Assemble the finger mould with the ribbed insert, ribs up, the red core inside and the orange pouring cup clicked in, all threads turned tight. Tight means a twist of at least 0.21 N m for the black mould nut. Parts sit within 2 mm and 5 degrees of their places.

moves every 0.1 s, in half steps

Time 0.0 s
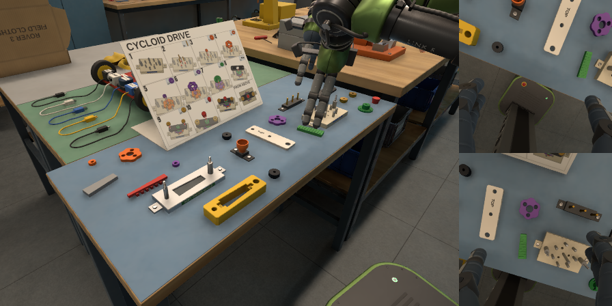C534 R553570458489599504537500593126t500425646i512574647m488574647e641514429 L551570403497599510545492589126t500575645i512426647m488426647e612523327

R503498499 L503498499
B502503502
B506510508
B513520517
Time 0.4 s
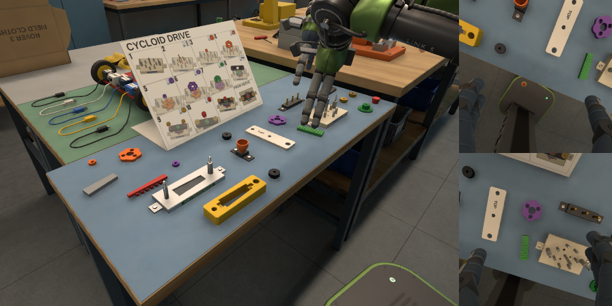C534 R550569457488599504536500593126t500425646i512574647m488574647e639514429 L548569402496599510544493590126t500575645i512426647m488426647e610523327

B520530526
B525539533
B529546539
B533552544
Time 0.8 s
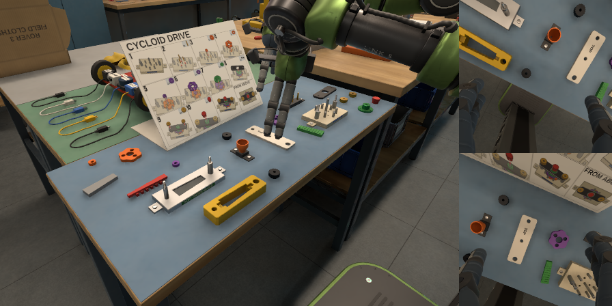C534 R519570446488599503526500596126t500425646i512574647m488574647e614514427 L523570391496599510534493594126t500575645i512426647m488426647e595523323

B535556547
B536558548
B535557549
B534555547
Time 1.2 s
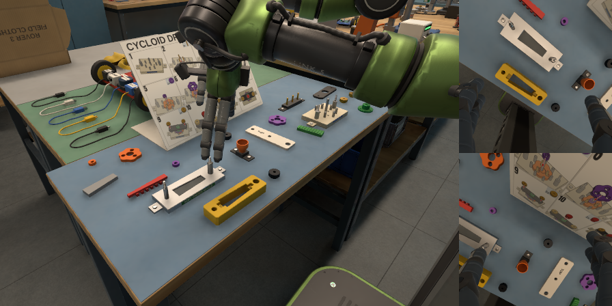C534 R480570425488599501513500599126t500425646i512574647m488574647e577514421 L492570372494599509521492597126t500575645i512426647m488426647e573523315

B532551544
B529546539
B525539533
B519530525
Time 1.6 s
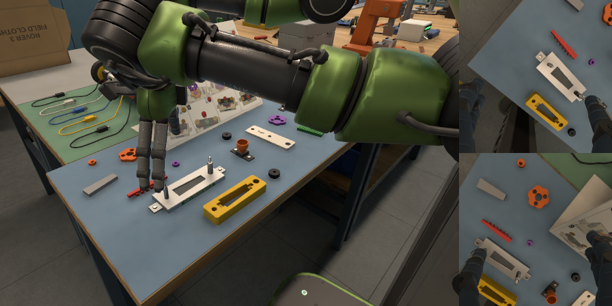C534 R452570406488599500502500600126t500425646i512574647m488574647e548515411 L469570354494599509510492599126t500575645i512426647m488426647e555523305

B513520517
B506509509
hold
hold
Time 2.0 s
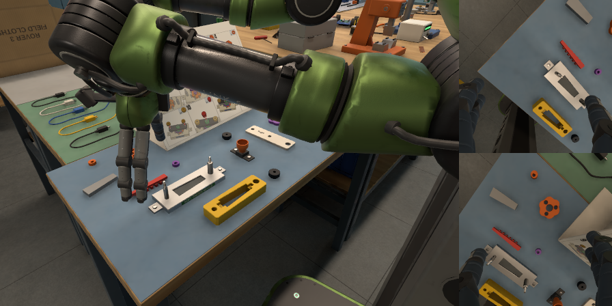C534 R447570401488599500500500600126t500425646i512574647m488574647e540515408 L466570350493599508508492599126t500575645i512426647m488426647e551523302

hold
hold
hold
hold
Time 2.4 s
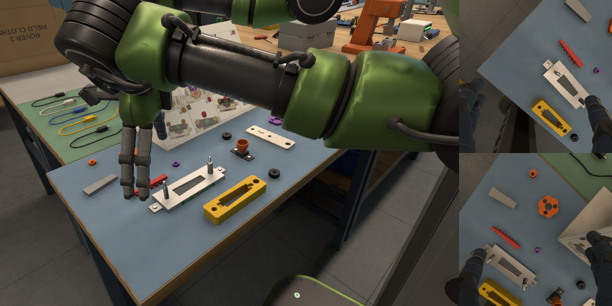C534 R447570402488599500500500600126t500425646i512574647m488574647e539514408 L466570350493599508508492599126t500575645i512426647m488426647e551523303

L501500498
hold
hold
hold
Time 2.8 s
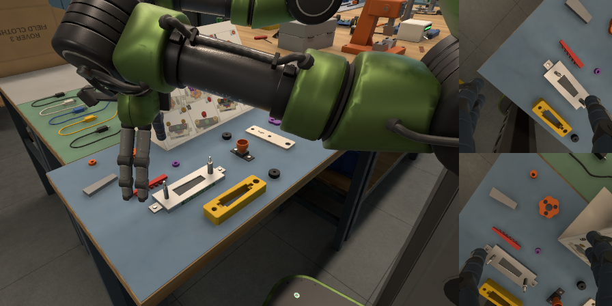C534 R447570402488599500500500600126t500425646i512574647m488574647e539514408 L466570350493599508508492599126t500575645i512426647m488426647e551523303

hold
hold
R514498503t500501500i500499500m500499500 L488504501501504503500
R533498511501498503500t500510500i500490500m500490500 L476510503503510508500
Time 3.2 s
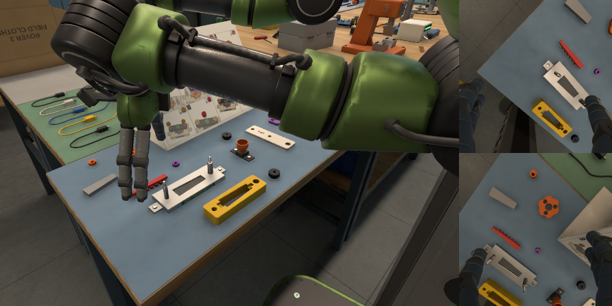C534 R448570402488599500500500600126t500426646i512573647m488573647e540514408 L465570350493599508509492599126t500575645i512426647m488426647e550523303

R568500522503492508500t500512500i500488500m500488500 L459518505503528520500
R598500533503482515500t500511499i500489499m500489499 L448524509502546530500
R624500540508466524500t500510499i500490499m500490499 L443526509498564538500
R637500545515450533500t500511500i500489500m500489500 L445524510494576537500
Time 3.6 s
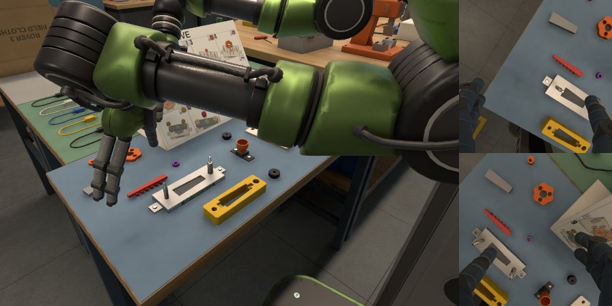C534 R463570407479598501488497599099t500441645i512557646m488557646e554521408 L456574351480597513535495593126t500575645i512426647m488426647e546524305

R640500544523436534500t500512500i500488500m500488500 L445524510488582536500
R633500543530428534500t500512500i500488500m500488500 L443522509483584532500
R628500540536426530500t500512500i500488500m500488500 L443524509479584527500
R624502540541428529500t500512500i500488500m500488500 L442524508474584523500
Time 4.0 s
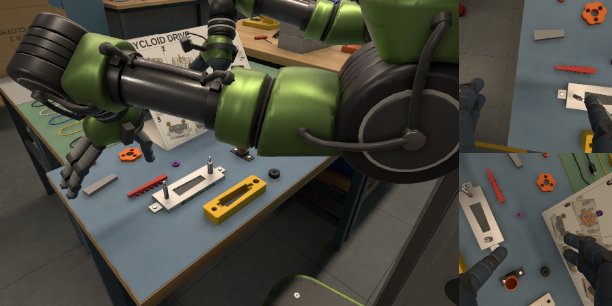C534 R484570413459591505454475585070t500456645i512543647m488543647e578527404 L446578353469594517573512567126t500575645i512426647m488426647e535526308

R623502537548430525500t500512500i500488500m500488500 L441524510472586519500
R624502538553432523500t500512500i500488500m500488500 L441522510469586515500
R626500539558432515500t500505500i500496500m500496500 L443522510469586515500
R626500539561432505500t500519495i500485497m500485497 L443522509468584517500
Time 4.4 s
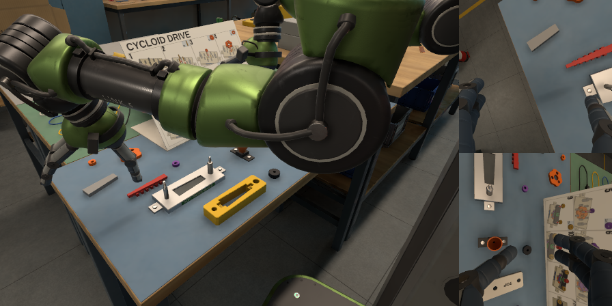C534 R504570420446583512431448551047t500468645i512532647m488532647e601526397 L436583355468593516593528522126t500575645i512426647m488426647e521527312

R627500542563432492500t500504499i500497499m500497499 L443524509469584520500
R625500541565434484500t500517495i500486497m500486497 L443524509470582523500
R625500541563434474500t500494502i500503501m500503501 L438526510472578528500
R622498539558434467500 L436526509475570530500
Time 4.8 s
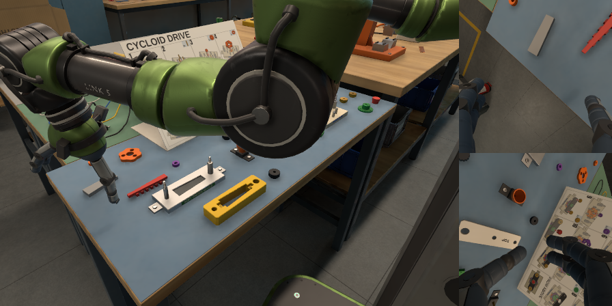C534 R524570426447583520416446502030t500477644i512524645m488524645e620520392 L426587357463591517588541474126t500575645i512426647m488426647e511526316

R619498540550436456500i500506502m500506502 L443524509482552525500
R615498540540436449500 L453518507489532517500
R610502540532436443500 L470512505
R607510538524434441500
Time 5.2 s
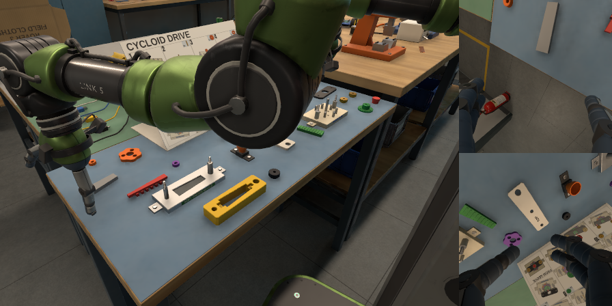C534 R543570432464591522412475461041t500471645i512528647m488528647e630515390 L419590358458589519577546456126t500575645i512426647m488426647e507525319

R602526538515432442500
R597546535505432444500
R585576531493432449500
R572602527483436455500
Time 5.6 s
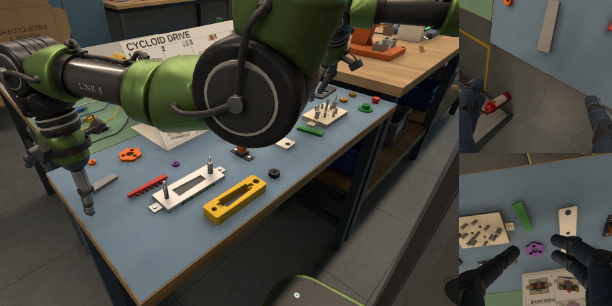C534 R559578437486598513430499429041t500471645i512528647m488528647e632513382 L418590358457588519577546456126t500575645i512426647m488426647e506525319

R552618521477446466500
R533620515477462474500
R517600507483478484500
R508572502
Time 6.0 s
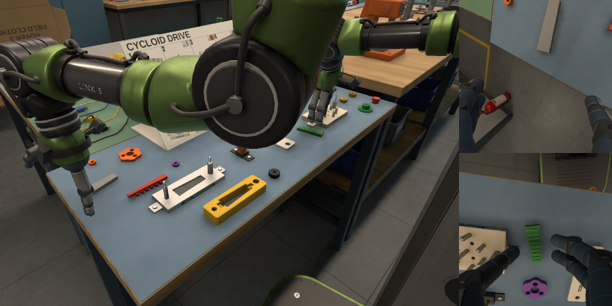C534 R564597439499600499446499416041t500471645i512528647m488528647e622515375 L418590358458588519577546456126t500575645i512426647m488426647e507525319

R504540500496496498500
hold
hold
hold
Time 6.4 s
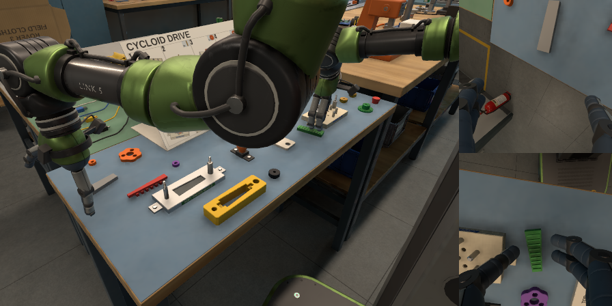C534 R565600439499600498447498415041t500471645i512528647m488528647e621516375 L418590358457588519577546456126t500575645i512426647m488426647e507525319

hold
hold
hold
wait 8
R501508498t500503500i500498500m500498500
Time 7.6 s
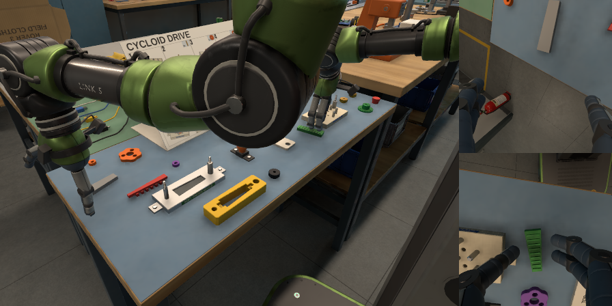C534 R565600439499600498447498415041t500471645i512528647m488528647e621516375 L418590358457588519577546456126t500575645i512426647m488426647e506525319

R501516498t500512497i500490498m500490498
R501528498t500504499i500496499m500496499
R502534501t500514496i500488497m500488497
R502534501t500496502i500503501m500503501
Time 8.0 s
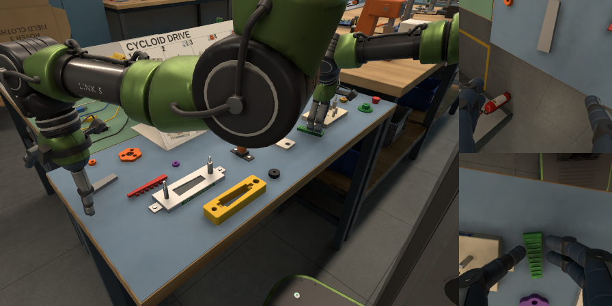C534 R565605439499600498447498415021t500482643i512519645m488519645e620517376 L418590358457588519577546456126t500575645i512426647m488426647e507525319

R502528501
R503518499
Rt500496501
hold
hold
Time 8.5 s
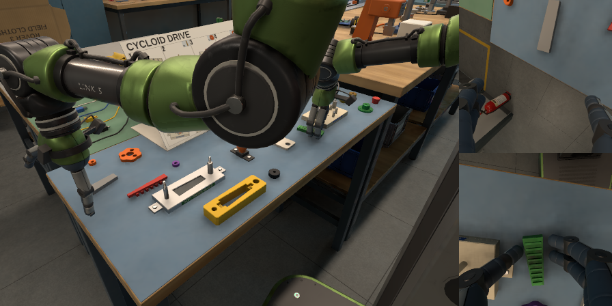C534 R565607439499600499447498415033t500475645i512525646m488525646e619518377 L418590358457588519577546456126t500575645i512426647m488426647e507525319

Rt500504500i500495500m500495500
hold
hold
Rt500504500i500495500m500495500
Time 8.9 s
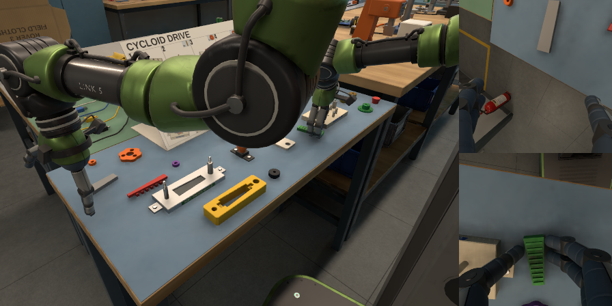C534 R565607440499600499447499415027t500477645i512520646m488520646e619518377 L418590358457588519577546456126t500575645i512426647m488426647e506525319

Rt500505500i500495500m500495500
Ri500495500m500495500
Rt500505500i500495500m500495500
Rt500501500i500499500m500495500
Rt500505498i500498499m500498499
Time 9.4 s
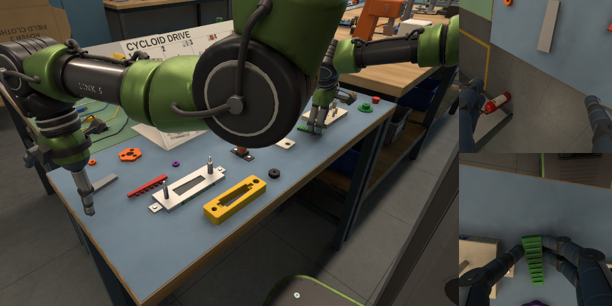C534 R565607440499600499447499415022t500477646i512516647m488515647e619518377 L418590358457588519577546456126t500575645i512426647m488426647e506525319

Rt500509497i500495498m500496498
Rt500513495i500492497m500494497
hold
Rt500511497
Rm500493497
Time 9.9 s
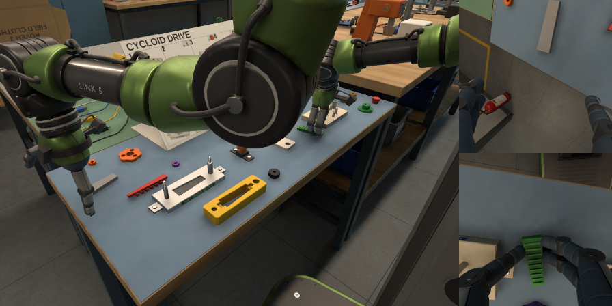C534 R565608440499600499447499415020t500479645i512516646m488515646e619518377 L418590358457588519577546456126t500575645i512426647m488426647e507525319

hold
hold
R501488498 Lt500492500i500509500m500509500
R499470497500502500500 Lt500488500i500512500m500512500
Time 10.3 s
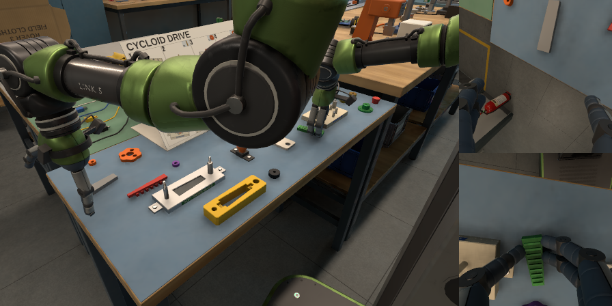C534 R565607440499600499447498415020t500479645i512516646m488515646e619518377 L418590358457588519577546456126t500573646i512428647m488428647e506525319

R497438494504510505500 Lt500489500i500511500m500511500
R490410488510522507500 Lt500489500i500511500m500511500
R480394478513544514500 Lt500489500i500511500m500511500
R466392471515562519500 Lt500489500i500511500m500511500
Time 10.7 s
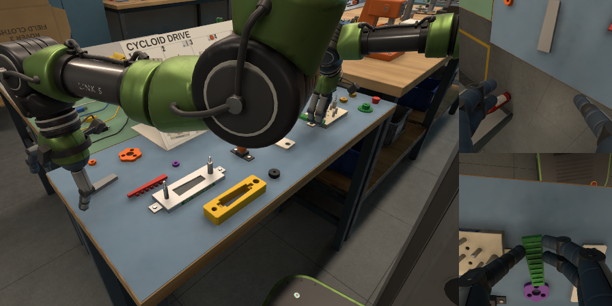C534 R563595438496600503438500421020t500479645i512516646m488515646e624516378 L418590358458588519577546456097t500558646i512444647m488444647e506525319

R450408458511574526500 Lt500489500i500511500m500511500
R437428449507578531500 Lt500489498i500511497m500511497
R425452440497578535500 Lt500489494i500511493m500511493
R420470438489578537500 Lt500488488i500512487m500512487
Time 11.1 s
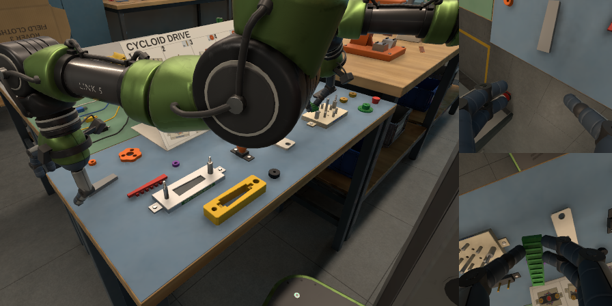C534 R553582431483598513412491453020t500479645i512516646m488515646e628516388 L418590358457588519577546456069t500544644i512458644m488458644e506525319

R415486433481578540500 Lt500488486i500512487m500512487
R414494432474576541500 Lt500490491i500507493m500507493
R414498432468574540500 Lt500492498i500504499m500504499
R411500433461574536500 Lt500499498i500501498m500501498
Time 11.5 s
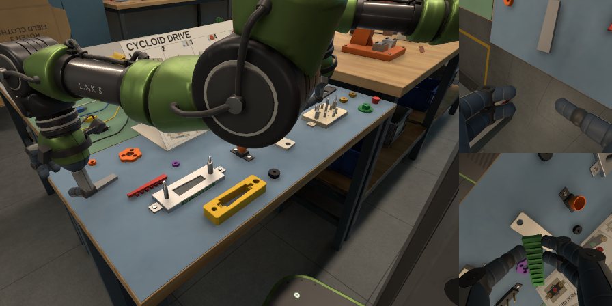C534 R538580421467594514405468495020t500479645i512516646m488515646e624519393 L418590358457588519577546456044t500531632i512469633m488469633e506525319

R409500432456574529500 Lt500498498i500502499m500502499
R406500430450576521500 Lt500486492i500510496m500510496
R402500428448574513500 Lt500500499i500501499m500501499
R399500426449572507500
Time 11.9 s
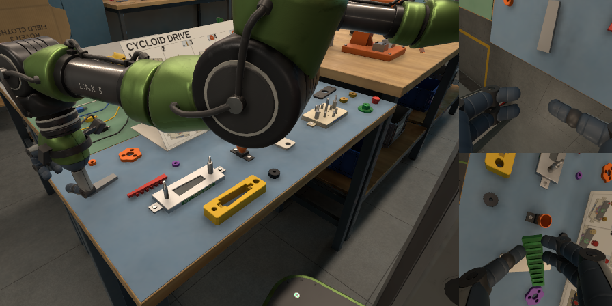C534 R523580410459591507419460542020t500479645i512516646m488515646e616522396 L418590358457588519577546456030t500522627i512475630m488475630e507525319

R390500422454562496500 Lt500507502
R384500416464550488500
R377498412475530478500
R373498411486516470500
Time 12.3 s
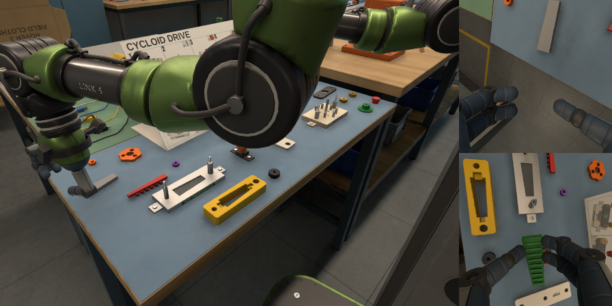C534 R505581398464593500435475572020t500479645i512516646m488515646e599526401 L418590358457588519577546456040t500529629i512472631m488472631e507525319

R371502410494506465500
R374508409498502465500
R381528413503500465500
R394552422504500466500
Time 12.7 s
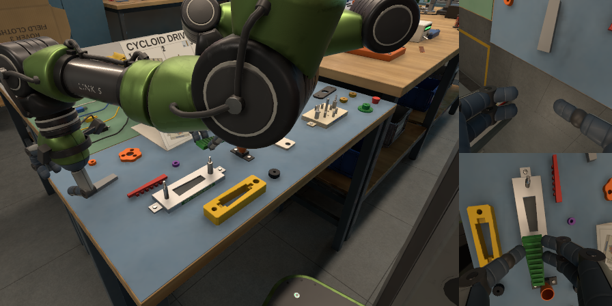C534 R484583384483598498433489574020t500479645i512516646m488515646e568525401 L418590358457588519577546456040t500529629i512472631m488472631e507525319

R419578439505500469500
R445594458505500478500
R474586477503500486500
R491566491
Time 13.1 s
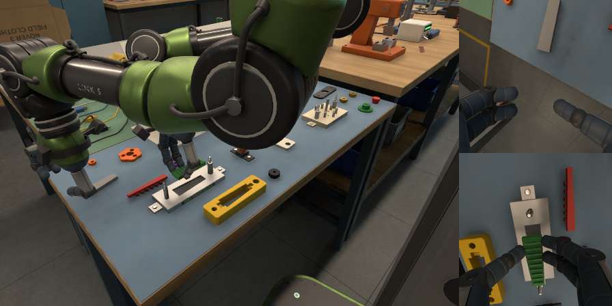C534 R472596376498600501433498574020t500479645i512516646m488515646e545517397 L418590358458588519577546456040t500529629i512472631m488472631e507525319

R501538498
hold
hold
hold
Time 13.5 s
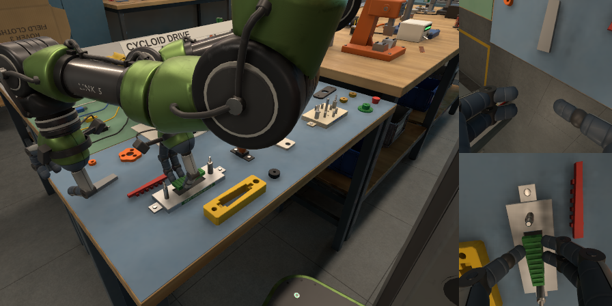C534 R472601375499600501433498574020t500479645i512516646m488515646e542516397 L418590358458588519577546456040t500529629i512472631m488472631e507525319

R502500501
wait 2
Ri500491497m500493498
hold
R504496500 L506496501
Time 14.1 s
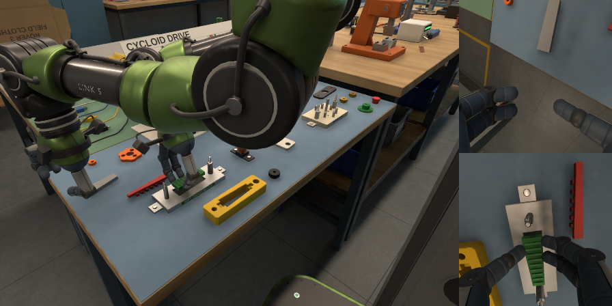C534 R472601375499600501433498574020t500479645i512516646m488515646e542516397 L418590358458588519577546456040t500529629i512472631m488472631e507525319

hold
hold
hold
hold
R504502502
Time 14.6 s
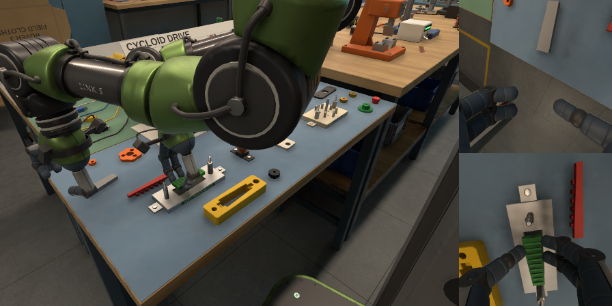C534 R472601375499600501433498574020t500479645i512516646m488515646e542516397 L419590358458588519577546456040t500529629i512472631m488472631e507525319

R504506502501500498500
R504512502
R502514501
R502514501
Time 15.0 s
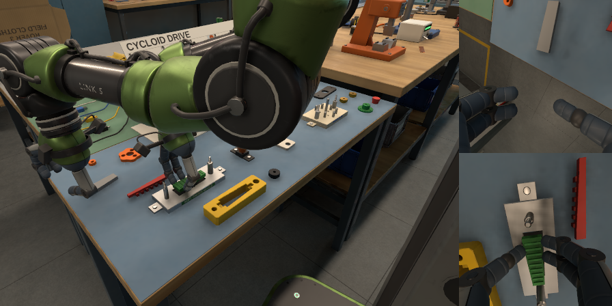C534 R472603376500600502433499574020t500479645i512516646m488515646e541515397 L419590358458588519577546456040t500529629i512472631m488472631e507525319

R502510501
hold
R503502499
hold
hold
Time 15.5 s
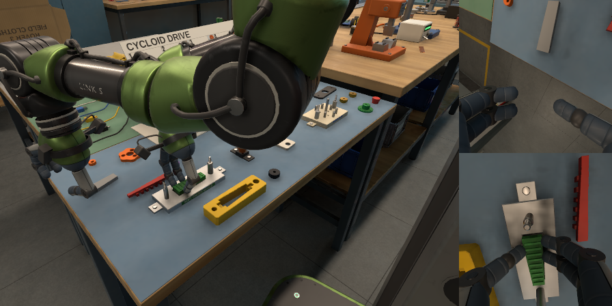C534 R472604376500600502432499574020t500479645i512516646m488515646e540515397 L419590358458588519577546456040t500529629i512472631m488472631e507525319

hold
R502500501t500507498i500493497m500494498 Lt500496500i500504500m500504500
Rt500502499i500498499m500498499 Lt500495500i500505500m500505500
Rt500499500i500501500m500501500 Li500505500m500505500
R504496502t500498500i500502500m500502500 Lt500498499i500502499m500502499
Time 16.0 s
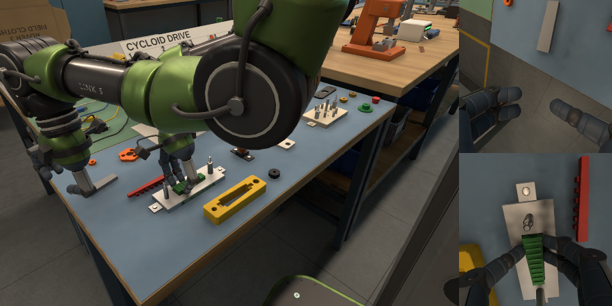C534 R472604376500600501432499574022t500478645i512517646m488517646e540515397 L419590358458588519577546456031t500525629i512476631m488476631e507525319

R504482500t500497500i500503500m500503500 Lt500491495i500507497m500507497
R507468499499500502500t500496500i500504500m500504500 Lt500497499i500502499m500502499
R525456495493500514500t500488500i500514500m500514500 Lt500493497i500506498m500506498
R549454492487500529500t500481500i500521500m500521500 Lt500503503i500498502m500498502
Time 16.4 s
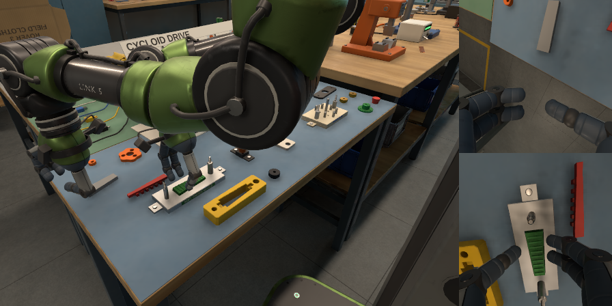C534 R473600375496600500433498574039t500470645i512526647m488525647e544517397 L418590358458589519577546456021t500519626i512481629m488481629e507525319

R589460486484498535500t500485500i500519500m500519500
R623470477483496532500t500492500
R640484474473496531500i500505500 Lt500502501
R635496476456494531500
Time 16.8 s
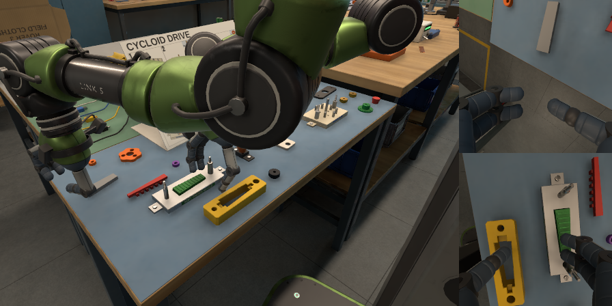C534 R491595371478597488432493573065t500458645i512541647m488540647e572526400 L419590358458588519577546456027t500523629i512478631m488478631e507525319

R608502484454496528500
R576506488463496519500
R543504491478498511500
R521504495
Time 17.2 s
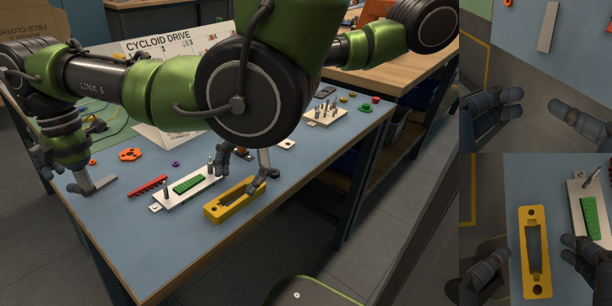C534 R503596368468590470431500572065t500458645i512541647m488541646e592527402 L419590358457588519577546456028t500523629i512478631m488478631e507525319

hold
hold
hold
hold
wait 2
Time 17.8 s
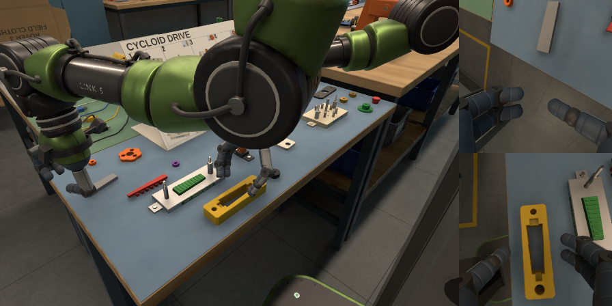C534 R503596368467589469431500572065t500458645i512541647m488541646e594527402 L419590358457588519577546456028t500523629i512478631m488478631e507525319

R503502499
hold
hold
hold
R501510498
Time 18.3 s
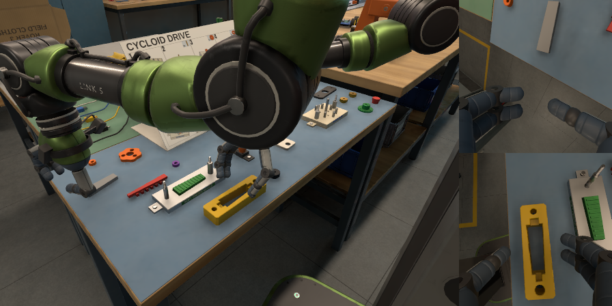C534 R504597368467589469431500572065t500458645i512541647m488541646e594527402 L419590358458588519577546456028t500523629i512478631m488478631e507525319

R501520498
R499536497
R500544500
R500544500
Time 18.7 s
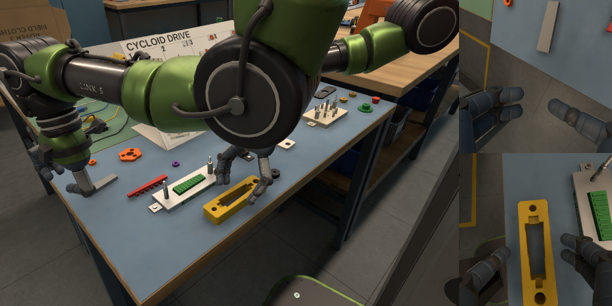C534 R503602368467589469431500572065t500458645i512541647m488541646e592527402 L419590358458588519577546456028t500523629i512478631m488478631e507525319

R502536501
R503524499
hold
hold
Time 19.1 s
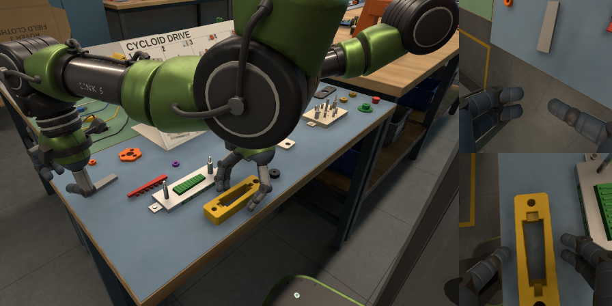C534 R503606368467589469431500572065t500458645i512541647m488541646e590527402 L419590358457588519577546456028t500523629i512478631m488478631e507525319

hold
Rt500504500i500496500m500496500
Rt500505500i500495500m500495500
Rt500505500i500495500
Rt500505500i500495500m500495500
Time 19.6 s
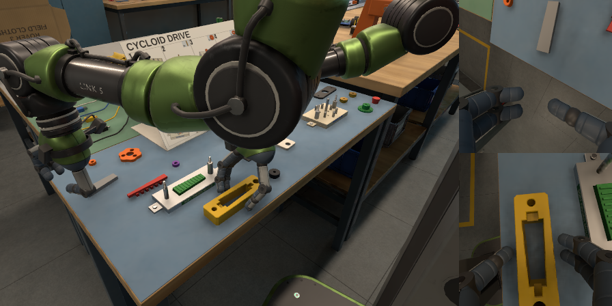C534 R503606368467589469431500572059t500463645i512537647m488540646e590527402 L419590358458588519577546456028t500523629i512478631m488478631e507525319

Rt500505500i500495500m500495500
Rt500505500i500495500
Rt500505500i500495500m500500501
Rt500505500i500495500m500501500
